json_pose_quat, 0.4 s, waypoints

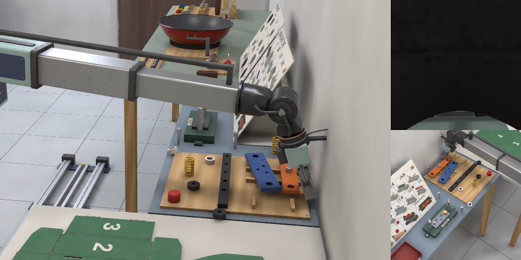R 1025 -138 836, 36 -1 -93, -2 -100 0, 21. Camera 813 -1337 1487, -5 92 -39, 100 7 4
{"arm": {"position": [1.025, -0.138, 0.836], "rotation": [0.002, 0.983, -0.008, 0.183], "gripper": 0.021}}

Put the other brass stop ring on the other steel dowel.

{"arm": {"position": [1.013, -0.171, 0.836], "rotation": [0.002, 0.983, -0.007, 0.184], "gripper": 0.010}}
